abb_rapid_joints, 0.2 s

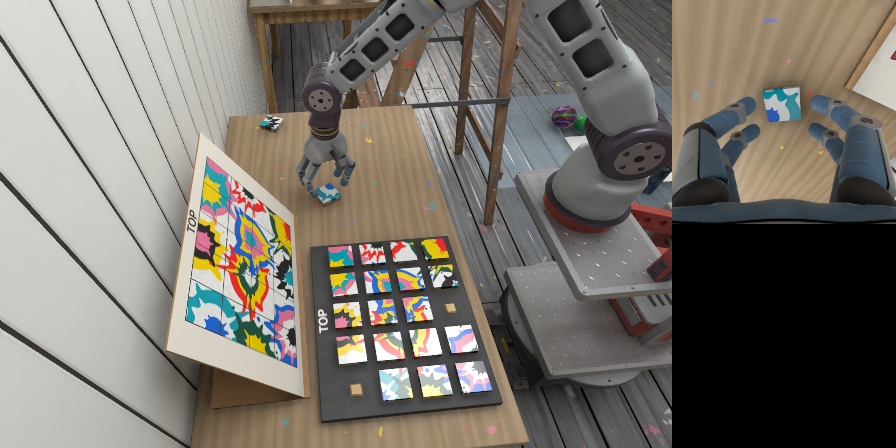R joints 13 39 98 0 43 -35, 862 -129 54, 1 0 -100, 92 38 1, 60, tips 19 -38 146, 18 38 146, -18 38 146, -18 -38 146. Torso joints 386. Camera 896 555 746, -5 -62 -78, -100 9 -1
MoveAbsJ [12.8,38.7,98.1,0.3,42.5,-35.3], vmax, fine, tool0;
g_MoveTo 59.7;
Set_thumb [18.6,-38.2,146.1];
Set_index [18.4,37.6,146.3];
Set_middle [-18.4,38.0,146.3];
Set_ring [-18.4,-38.3,146.4];
Set_torso [386.3];

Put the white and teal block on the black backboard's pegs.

MoveAbsJ [12.8,40.4,98.9,0.3,40.0,-39.4], vmax, fine, tool0;
g_MoveTo 60.1;
Set_thumb [18.6,-37.8,146.1];
Set_index [18.4,37.2,146.4];
Set_middle [-18.4,38.2,146.3];
Set_ring [-18.4,-37.6,146.6];
